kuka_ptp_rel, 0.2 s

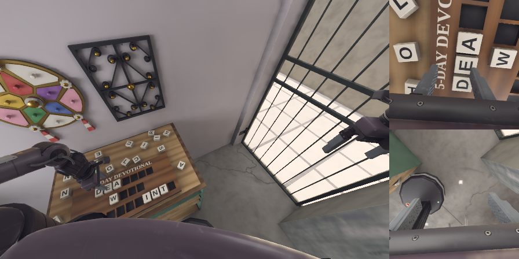R joints -5 132 3 110 -69 38 120, 401 -418 380, 0 0 -100, 0 -100 0, 110. L joints 78 102 -113 111 -55 -9 -138, 268 480 78, 2 -1 -100, -80 -60 -1, 52. Torso joints 795. Base. Camera 129 12 722, 64 10 -76, 16 -99 0

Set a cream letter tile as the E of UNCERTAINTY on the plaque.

R: PTP_REL {A1 -0.11, A2 0.02, A3 0.03, A4 -0.09, A5 0.03, A6 0.02, A7 -0.02}
L: PTP_REL {A1 0.73, A2 -2.92, A3 3.00, A4 -8.86, A5 -1.65, A6 6.43, A7 -2.92}
